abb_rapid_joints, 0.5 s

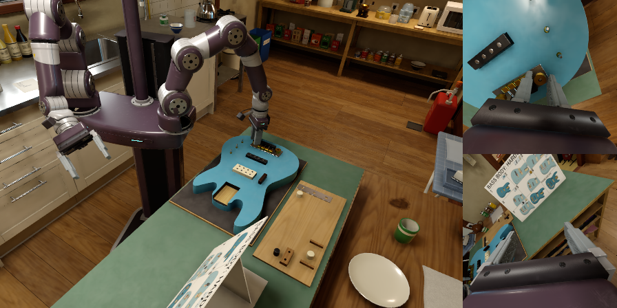R joints -18 -10 45 124 -50 -45 -136, 377 43 1090, 48 72 -49, 64 -68 -37, 94. L joints 121 18 35 103 1 26 -4, -116 480 936, 1 0 -100, -88 -47 -1, 31. Torso joints 747. Base. Camera 965 549 1684, -78 -12 -61, -20 98 6
T_ROB_R: MoveAbsJ [-18.3,-10.4,44.6,124.2,-49.7,-44.8,-135.8], vmax, fine, tool0;
T_ROB_R: g_MoveTo 94.0;
T_ROB_L: MoveAbsJ [121.4,17.8,34.5,102.7,1.1,25.5,-4.2], vmax, fine, tool0;
T_ROB_L: g_MoveTo 31.4;
Set_torso [746.6];
Set_base [0.0,0.0,0.0];

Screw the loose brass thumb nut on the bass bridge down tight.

T_ROB_L: MoveAbsJ [121.4,17.6,34.7,102.8,1.1,25.2,-10.4], vmax, fine, tool0;
T_ROB_L: g_MoveTo 16.4;
Set_base [-0.1,0.0,0.0];
